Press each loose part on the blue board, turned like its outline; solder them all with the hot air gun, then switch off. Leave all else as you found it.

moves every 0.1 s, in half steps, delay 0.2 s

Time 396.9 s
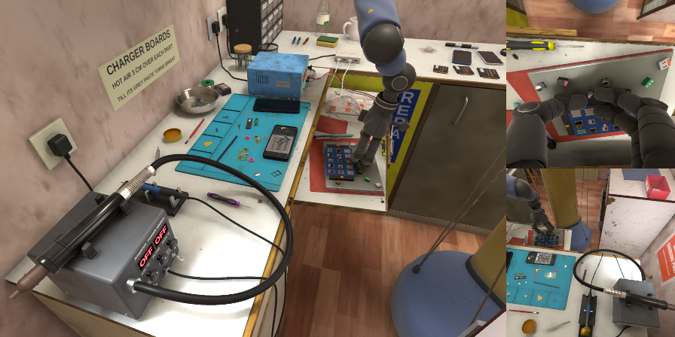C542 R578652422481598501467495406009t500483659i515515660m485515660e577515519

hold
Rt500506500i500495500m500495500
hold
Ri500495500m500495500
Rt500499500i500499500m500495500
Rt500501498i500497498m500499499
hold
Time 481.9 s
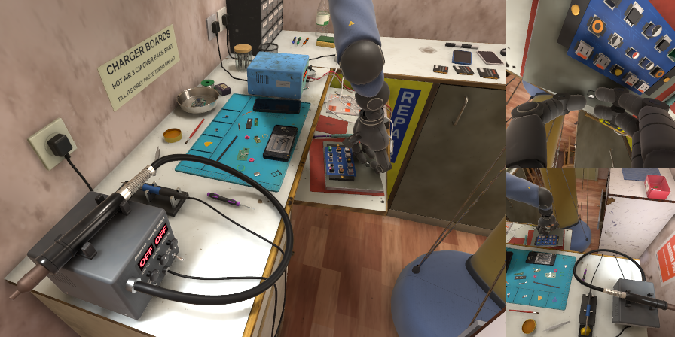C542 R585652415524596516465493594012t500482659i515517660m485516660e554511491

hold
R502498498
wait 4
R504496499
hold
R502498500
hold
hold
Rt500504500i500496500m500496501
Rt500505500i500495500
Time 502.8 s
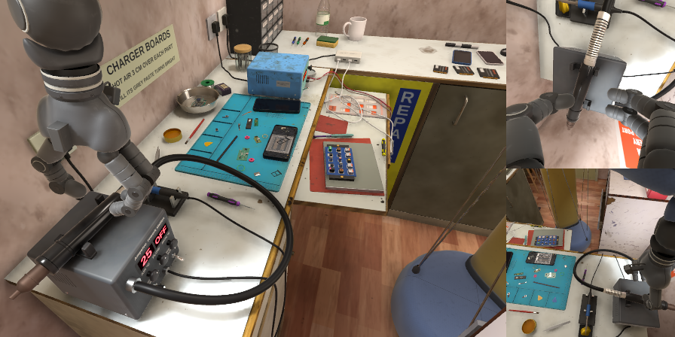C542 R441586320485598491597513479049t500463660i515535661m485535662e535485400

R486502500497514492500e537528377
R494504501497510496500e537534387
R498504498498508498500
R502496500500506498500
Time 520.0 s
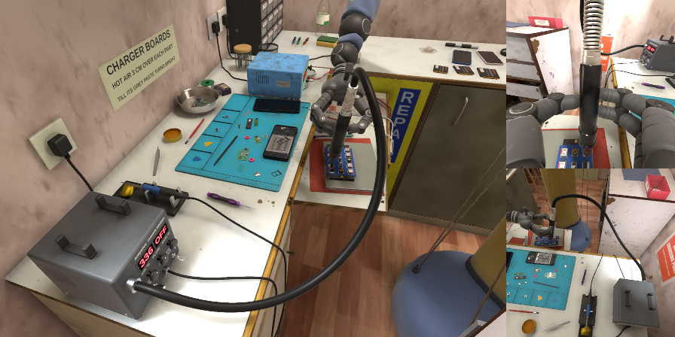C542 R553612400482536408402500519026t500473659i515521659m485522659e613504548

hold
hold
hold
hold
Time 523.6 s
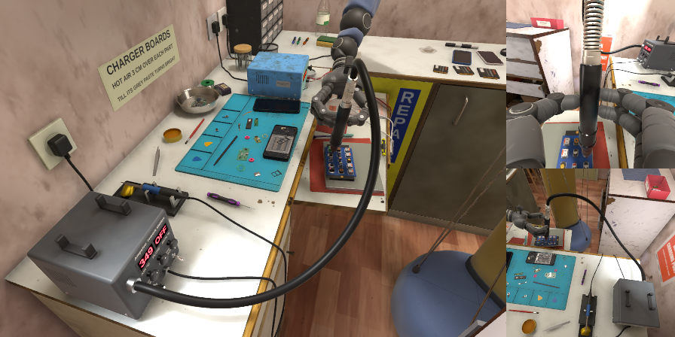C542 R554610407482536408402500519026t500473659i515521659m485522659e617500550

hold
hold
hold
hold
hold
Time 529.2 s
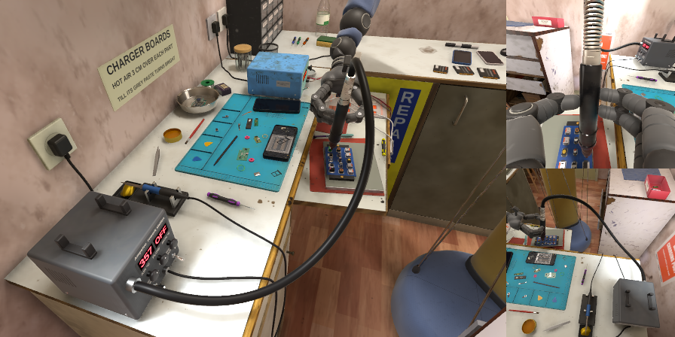C542 R555612413482536408402500519026t500473659i515521659m485522660e619497551

hold
hold
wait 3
R504494510
R505492521
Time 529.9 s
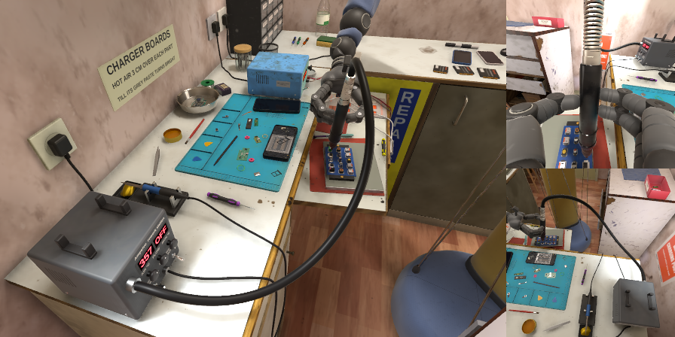C542 R555612413482536408402500519026t500473659i515521659m485522660e619497551

R506492527
R508492525
R506494515
R503496504i500488493
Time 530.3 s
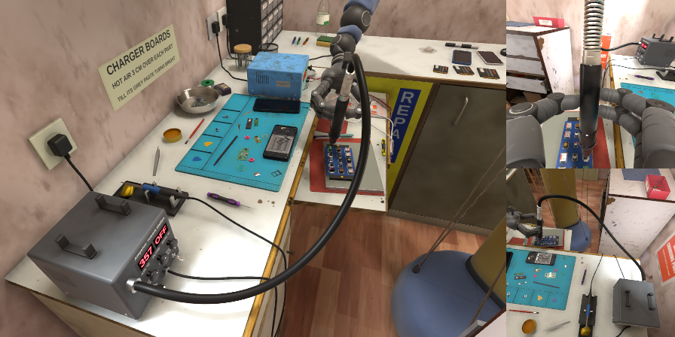C542 R555611418482536408402500519026t500473659i515521659m485522660e621495552

hold
R502496498
hold
hold
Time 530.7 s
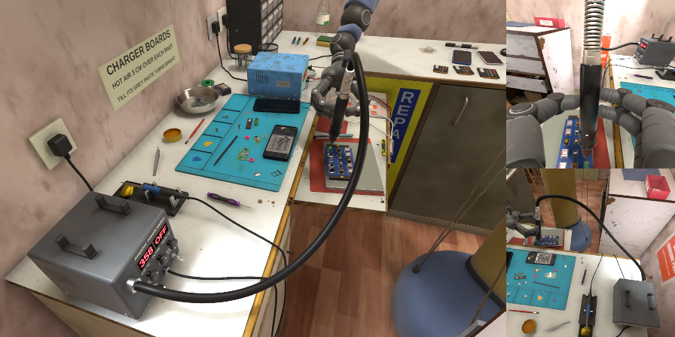C542 R556611419482536408402500519026t500474659i515521659m485522660e622494553

hold
hold
hold
hold
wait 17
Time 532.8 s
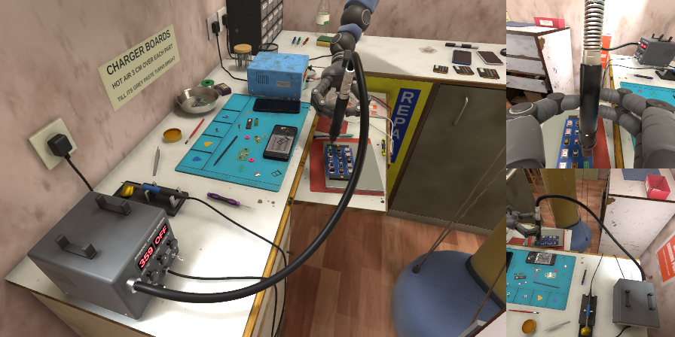C542 R556611419482536408402500519026t500474659i515521659m485522660e622494553

hold
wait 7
R516498497
R528500496
R534500495
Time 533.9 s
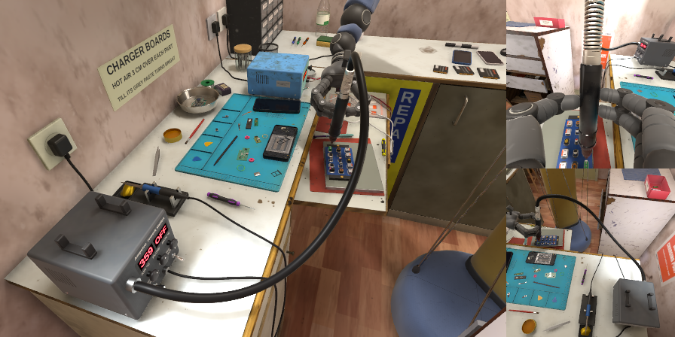C542 R556611419482536408402500519026t500473659i515521659m485522660e622494553

R530500495
R520498497
Rt500514493m500491498
hold
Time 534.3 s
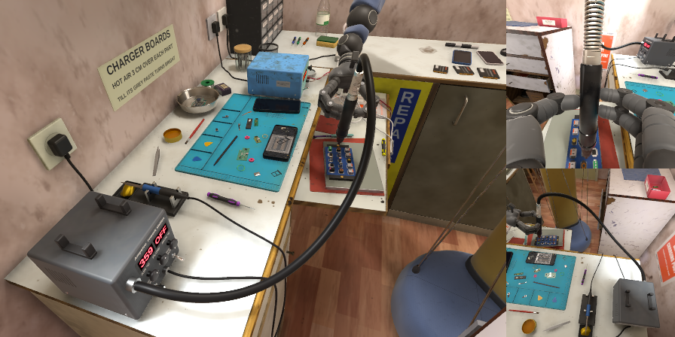C542 R562612418482536408402500519026t500474659i515521659m485522660e623493553

hold
hold
hold
hold
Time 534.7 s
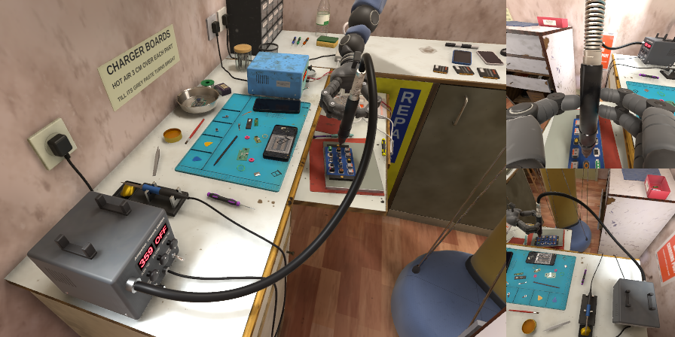C542 R562612418482536408402500519026t500474658i515522659m485523660e623493553

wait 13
Rt500513495m500490497
hold
hold
hold
hold
hold
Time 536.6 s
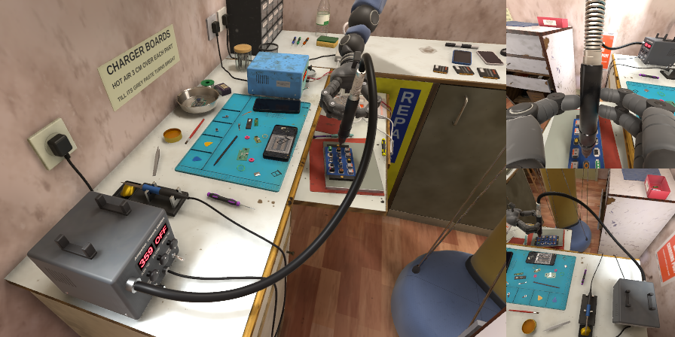C542 R562612418482536408402500519026t500474658i515522659m485523660e623493553

hold
hold
hold
hold
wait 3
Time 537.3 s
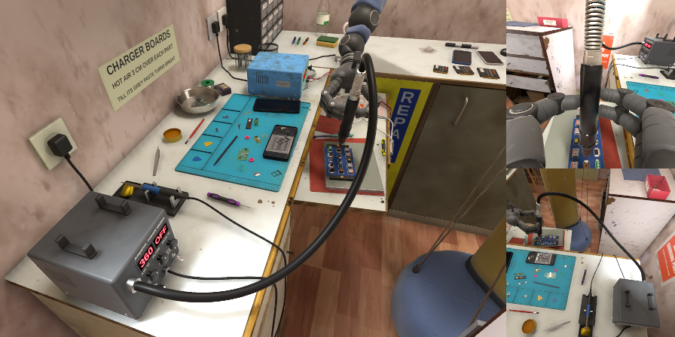C542 R562612418482536408402500519026t500474658i515522659m485523660e623493553

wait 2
R500496486
R498494474
R497492470
R500492472
R501494482
hold
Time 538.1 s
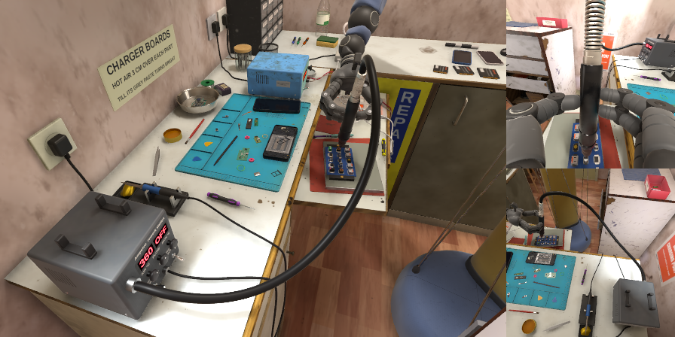C542 R562611414482536408402500519026t500474658i515522659m485523660e622495552

hold
hold
hold
hold
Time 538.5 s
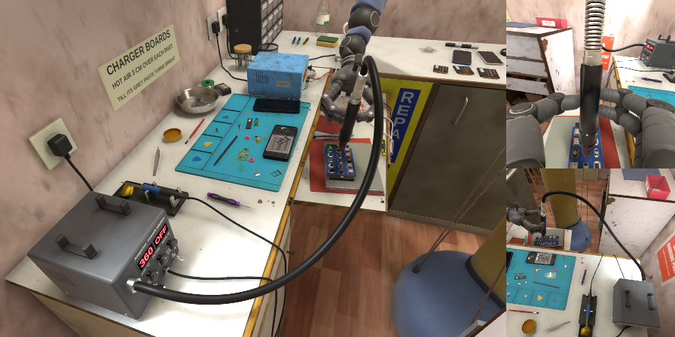C542 R561611412482536408402500519026t500474658i515522659m485523660e621496552

hold
hold
hold
hold
hold
hold
hold
Rt500512495m500490496
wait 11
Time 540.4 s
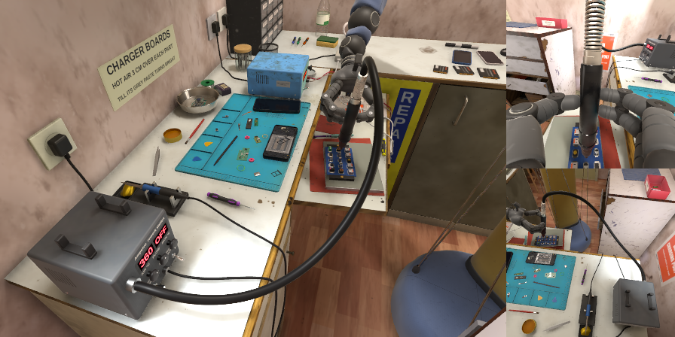C542 R561611412482536408402500519026t500474658i515522659m485522660e621496552

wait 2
R500498488
R500498474
R499496468
R498496472
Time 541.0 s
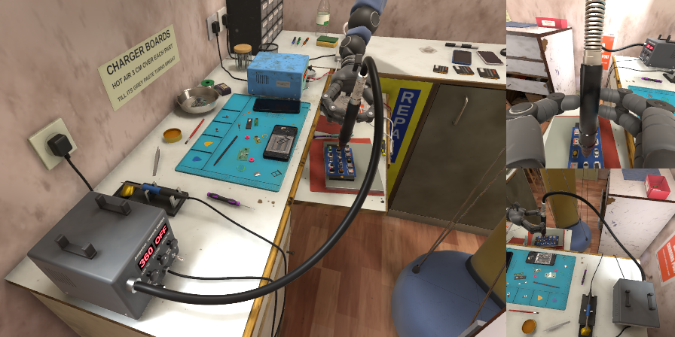C542 R561611411482536408402500519026t500474658i515522659m485522660e620496552

R499496484
R503496493
hold
hold
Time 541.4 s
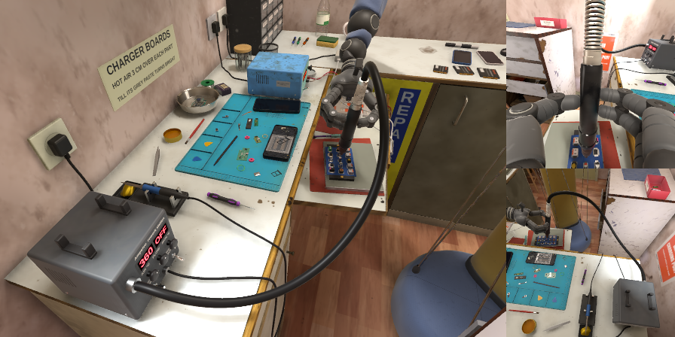C542 R560611406482536408402500519026t500474658i515522659m485522660e618499550

hold
hold
hold
hold
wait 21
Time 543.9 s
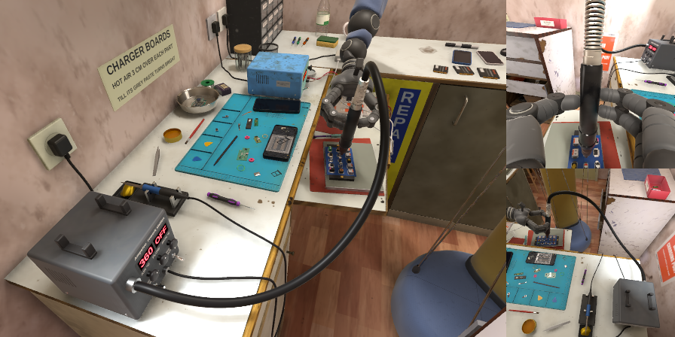C542 R561611406482536408402500519026t500474658i515522659m485522660e618499550

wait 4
R500496488
R498496476e482508491
R497498470e480512489
R497496468
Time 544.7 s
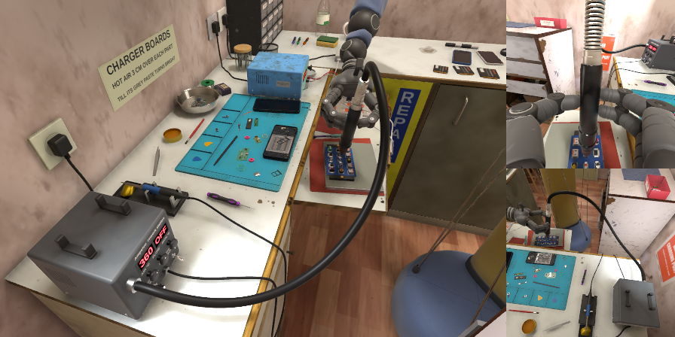C542 R560611405482536408402500519026t500474658i515522659m485522660e618500550

R503498479
Ri500487492m500489495
hold
hold
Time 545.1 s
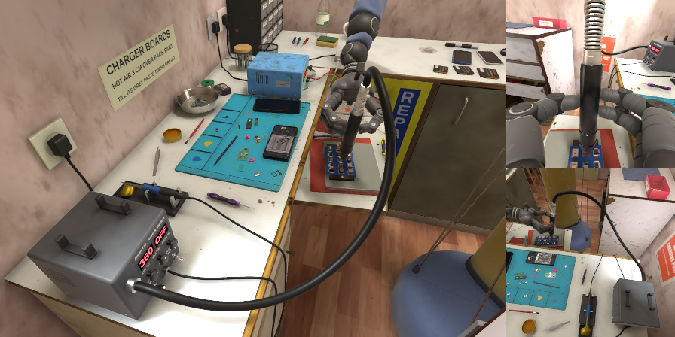C542 R560611399482536408402500519026t500474658i515522659m485522660e614502548

hold
hold
hold
hold
R502496500
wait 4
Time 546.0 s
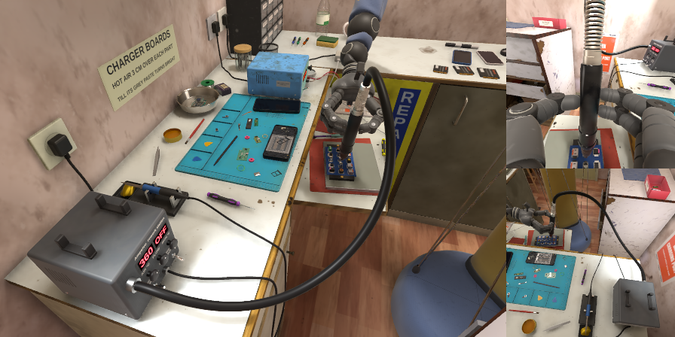C542 R560611400482536408402500519026t500474658i515522659m485522660e614502548

hold
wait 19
R500498488
R500500476
R499500470
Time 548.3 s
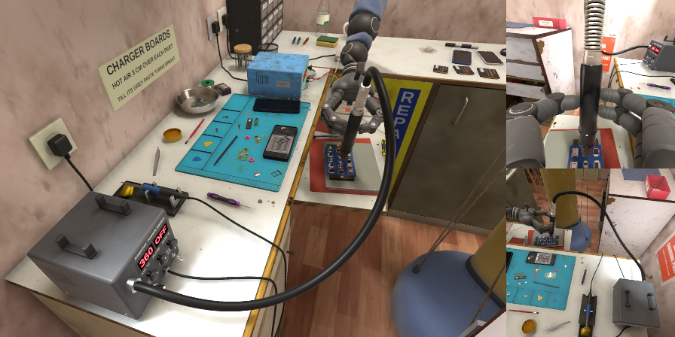C542 R560611400482536408402500519026t500474658i515522659m485522660e614502548

R500500472
R499500484
R501498494
hold
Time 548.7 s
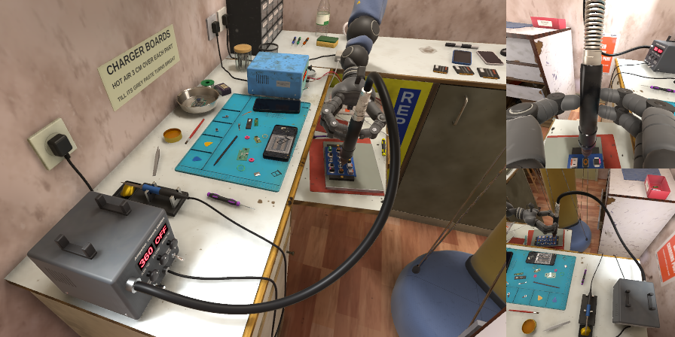C542 R559612395482536408402500519026t500474658i515522659m485522660e611506546

hold
hold
hold
hold
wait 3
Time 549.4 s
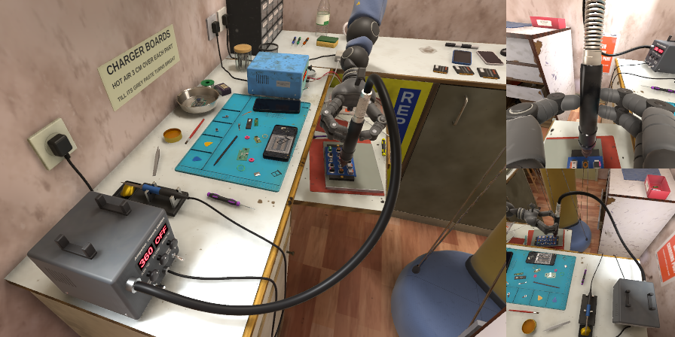C542 R559612393482536408402500519026t500474658i515522659m485522660e611506546

hold
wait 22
R516496497
R530496495
R534496497
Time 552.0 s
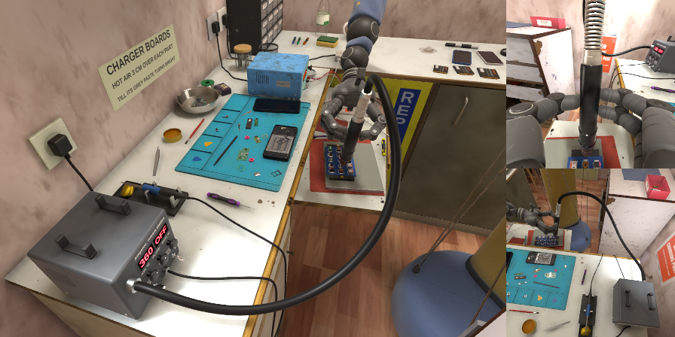C542 R559612393482536408402500519026t500474658i515522659m485522660e611506546

R532494497
R520494497
hold
R502498498
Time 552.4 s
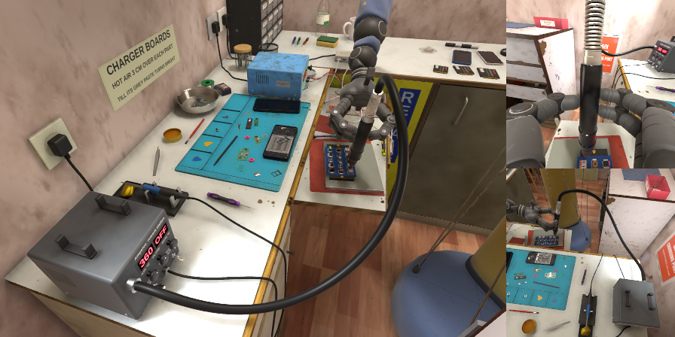C542 R565612393482536408402500519026t500474658i515522659m485522660e612506547

hold
hold
hold
hold
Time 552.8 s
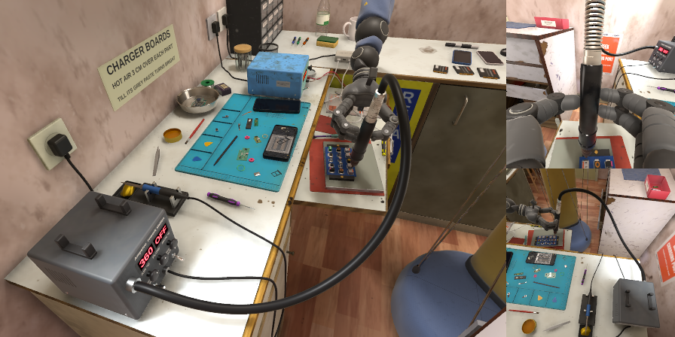C542 R565612392482536408402500519026t500474658i515522659m485522660e612506547

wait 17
Rt500512496
hold
hold
hold
hold
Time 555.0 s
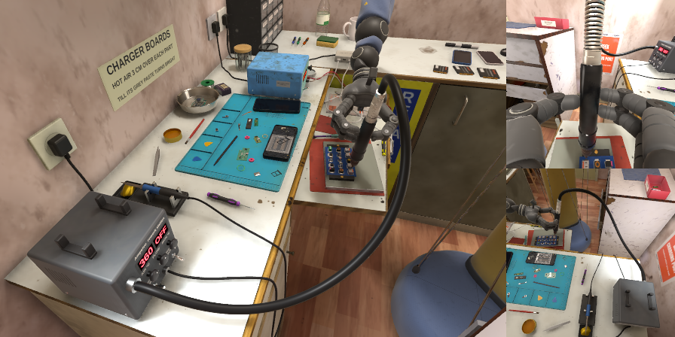C542 R566612393482536408402500519026t500474659i515521659m485522660e612506547

hold
hold
hold
hold
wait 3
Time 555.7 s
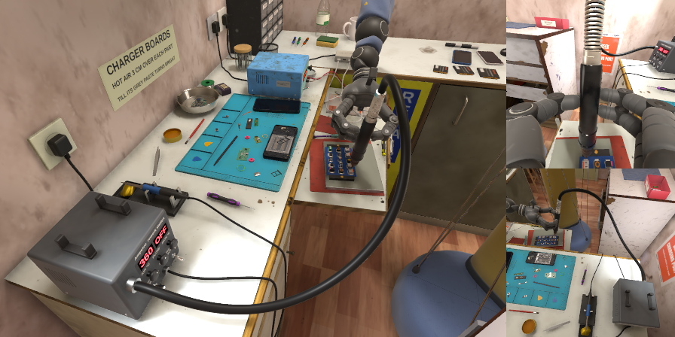C542 R566612393482536408402500519026t500473659i515521659m485522660e612506547

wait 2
R504496512
R506496525
R507496529
R508496525
R504496515
hold
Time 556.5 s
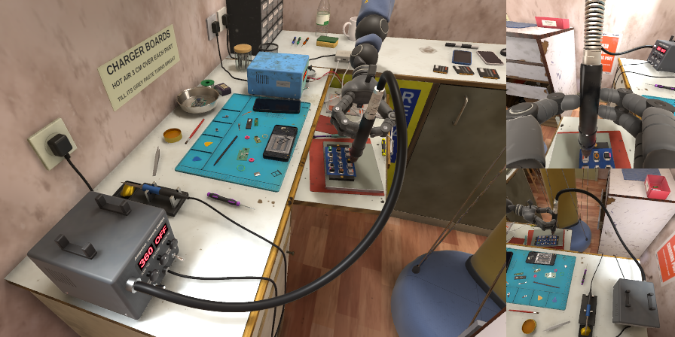C542 R566612397482536408402500519026t500473659i515521659m485522660e615503548

R502496498
hold
hold
hold
hold
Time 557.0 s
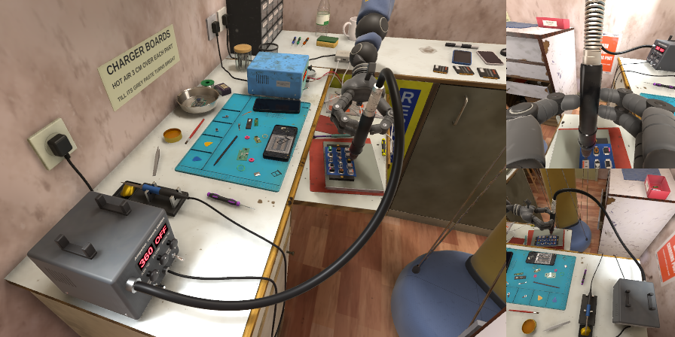C542 R566612399482536408402500519026t500473659i515521659m485522660e616502549

hold
hold
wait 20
R504496512
R505496521
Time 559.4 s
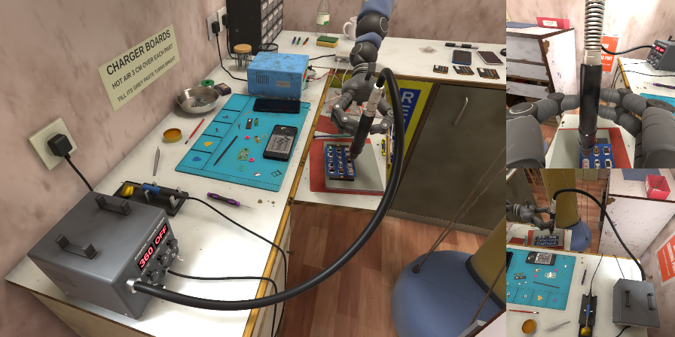C542 R566612399482536408402500519026t500473659i515521659m485522660e616502549

R506496525
R506496523
R504496515
hold
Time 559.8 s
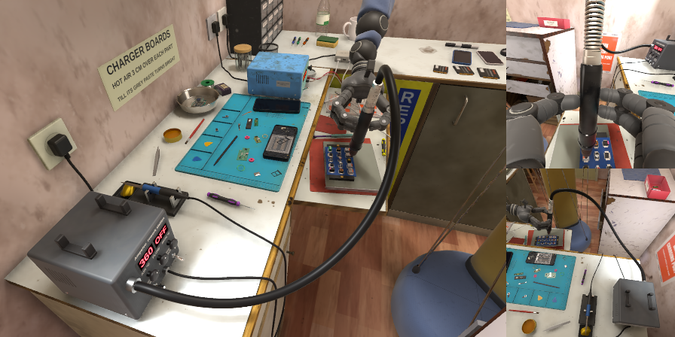C542 R567612404482536408402500519026t500473659i515521659m485522660e618500550

hold
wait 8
Rt500513495m500490497
hold
hold
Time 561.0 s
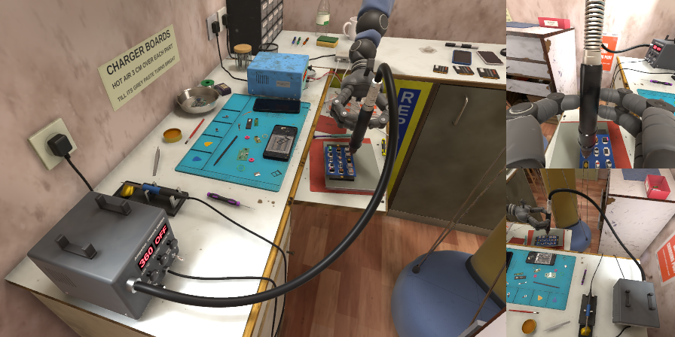C542 R567612405482536408402500519026t500473659i515521659m485522660e619498551

hold
hold
hold
hold
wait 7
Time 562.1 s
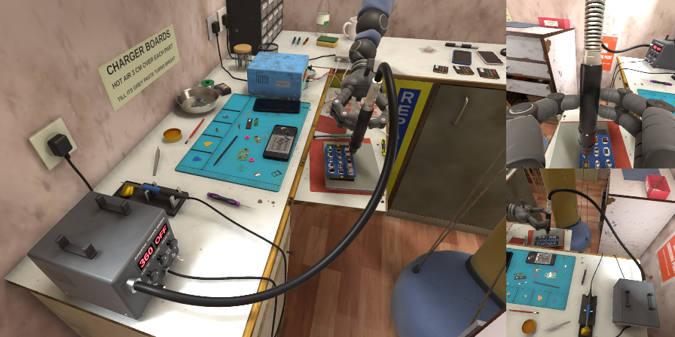C542 R567612405482536408402500519026t500474659i515521659m485522660e619498551

R504498512
R506498523
R507496529
R506496525
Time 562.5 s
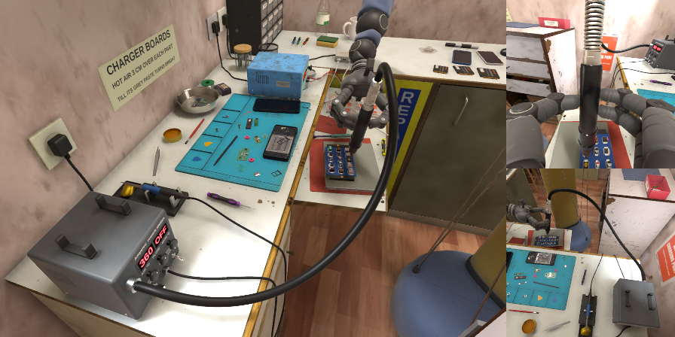C542 R567612406482536408402500519026t500474659i515521659m485522660e619498551

R504498515
hold
hold
hold
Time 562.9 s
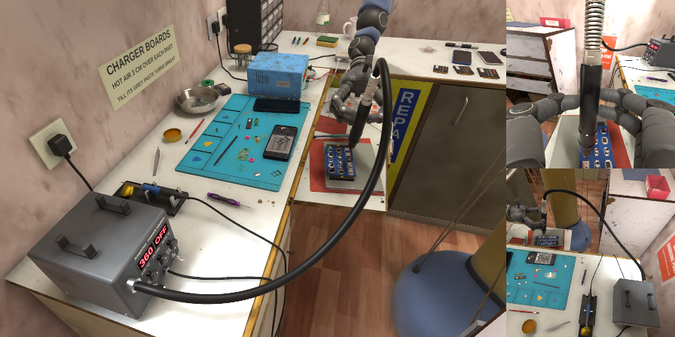C542 R568612412482536408402500519026t500474659i515522659m485522660e622495552

hold
hold
hold
hold
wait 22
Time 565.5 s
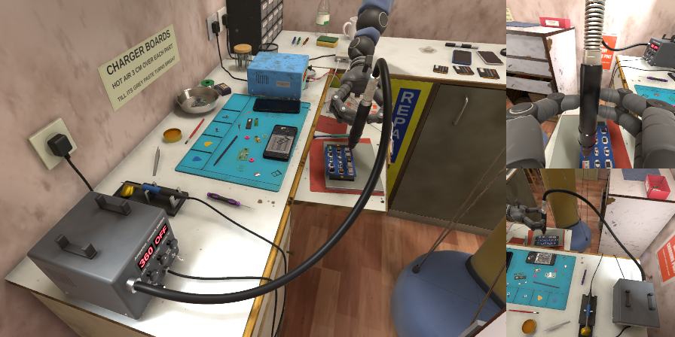C542 R568612411482536408402500519026t500474659i515522659m485522660e622495552

hold
R504496512
R506496523
R507496529
R506496527
R505494517
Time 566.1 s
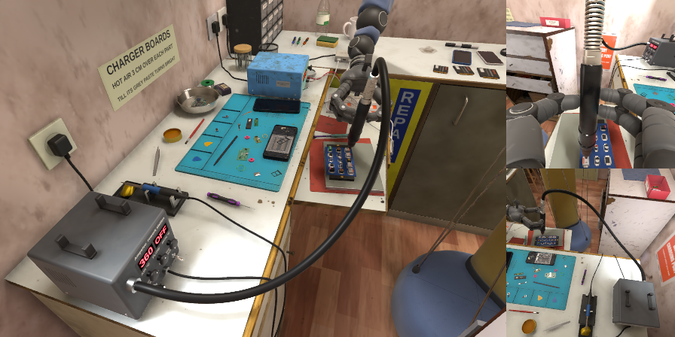C542 R569612414482536408402500519026t500474659i515522659m485522660e623494553

hold
hold
hold
hold
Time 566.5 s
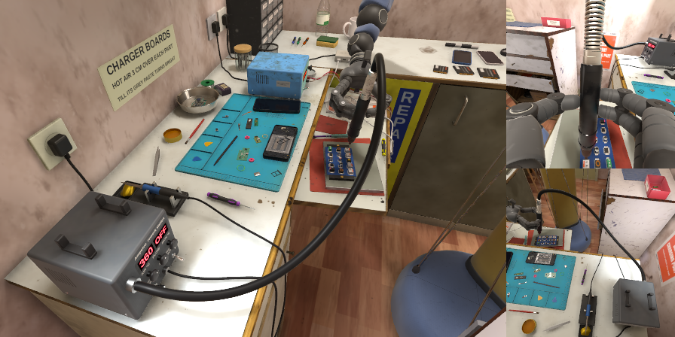C542 R569612418482536408402500519026t500474659i515522659m485522660e625491554

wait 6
Rt500513494i500488493m500490496
hold
hold
hold
hold
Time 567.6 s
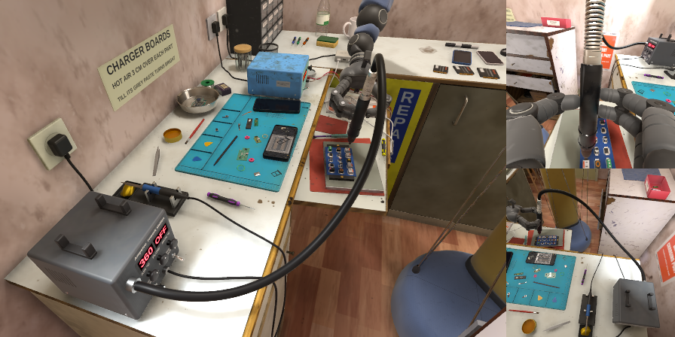C542 R569612418482536408402500519026t500474659i515522659m485522660e625491554

hold
hold
hold
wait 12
R502484498
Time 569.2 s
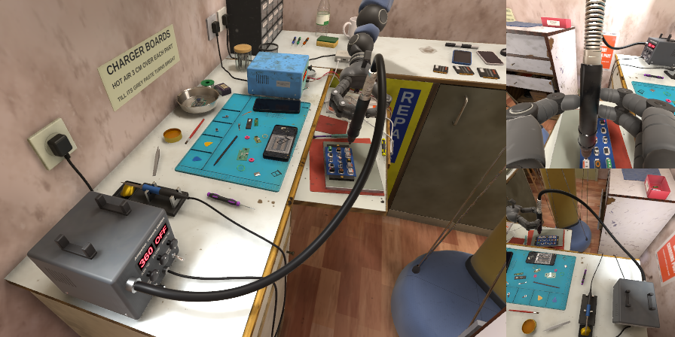C542 R569612418482536408402500519026t500474659i515522659m485522660e625491554

R499468494501498504500
R489454480504496512500
R476444461509492519500
R458440438517486530500
R447442421524480537500
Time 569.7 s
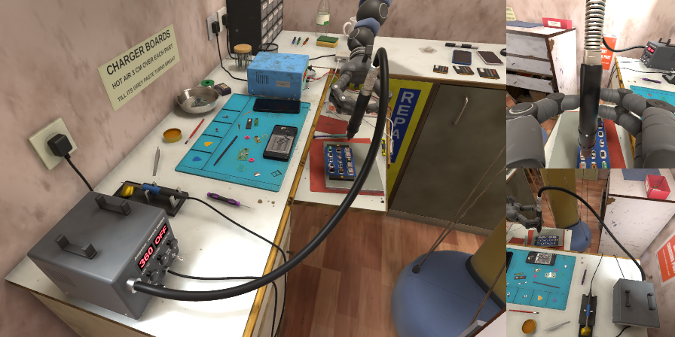C542 R568606416482537409402496517026t500474659i515522659m485522660e626489555

R440446418532478537500
R441448420536478535500
R441450422536476533500
R439454423537474531500e409534452
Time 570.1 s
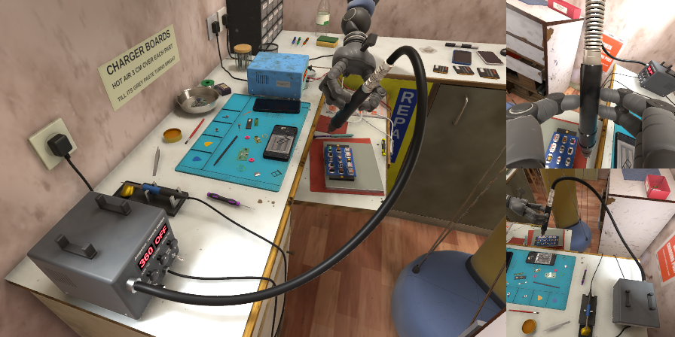C542 R556595401484548414405470501026t500474659i515522659m485522660e620492552

R437458423537472529500e390530434
R428454414541468530500
R423456411541466528500
R430464418536468525500
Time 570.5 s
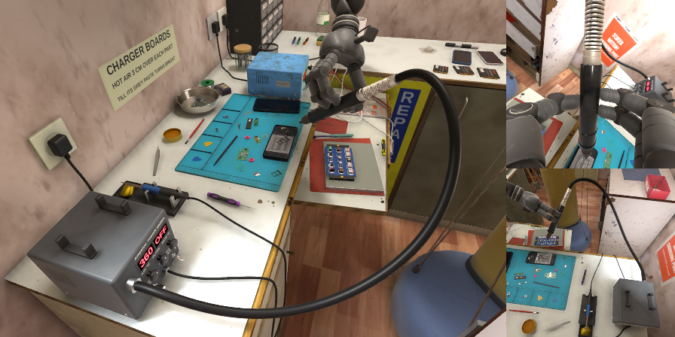C542 R544587386486565426415453475026t500474659i515521659m485522660e603499543

R438470427534468521500
R440472431533468517500e383484379
R438474431533466515500e391474374
R438478431533466515500e400468368
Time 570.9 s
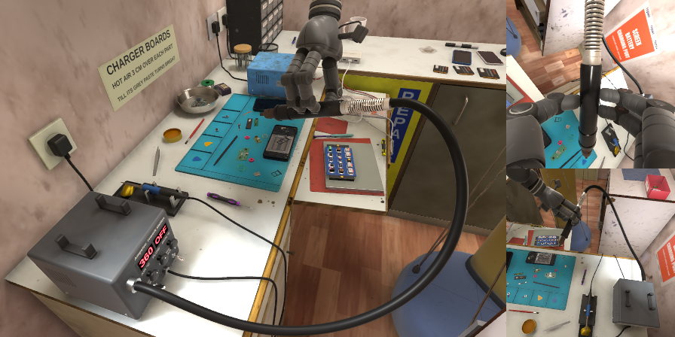C542 R527580369489581443436450441026t500474659i515521659m485522660e574503519

R436482431532466513500e409464363
R432484432532464509500e416460351
R431486434532460507500e425456346
R431490436532460507500
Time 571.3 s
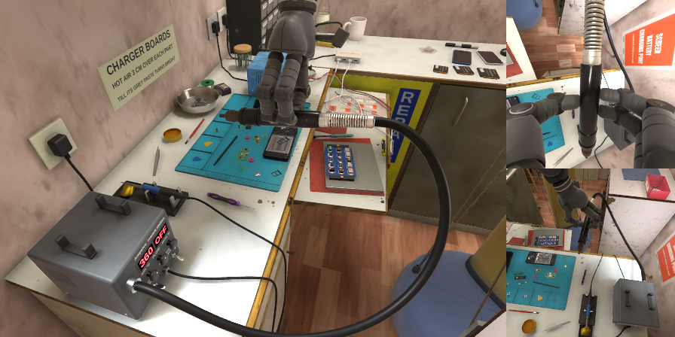C542 R513576354492592461460461417026t500474659i515521659m485522660e551496490

R429492436530458507500
R425496435525454506500
R419500436519452505500
R413504439513450506500
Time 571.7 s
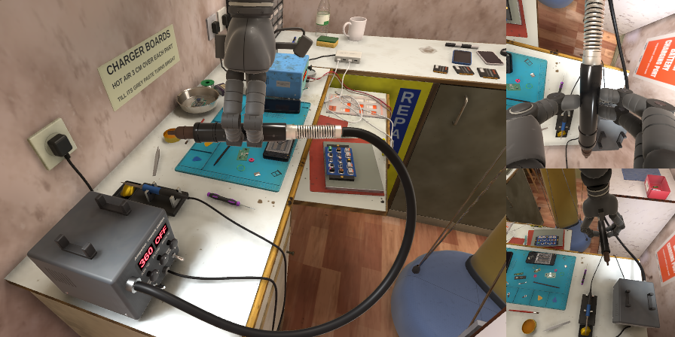C542 R499574343495598479487479403026t500474659i515521659m485522660e538486458

R410508445507448507500
R409510452503448506500
R410514458501448506500
R411520464501446508500
